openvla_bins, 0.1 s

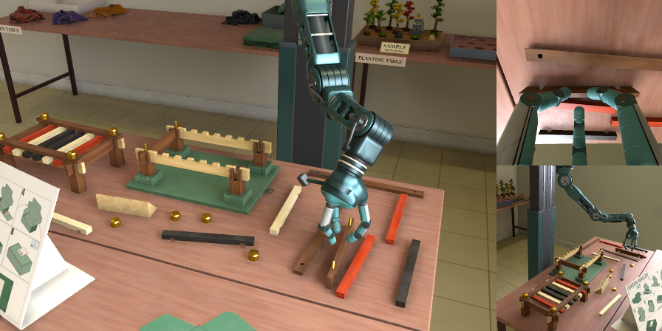R 204 152 1113, 0 88 47, 79 -29 54, 31, tips 0 -24 152, 21 12 152, -20 12 152. Base. Camera 1466, 0 -88 -47

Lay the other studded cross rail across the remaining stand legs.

128 135 132 128 128 128 54 128 128 128 128 128 128 128 128 128 128 128 128
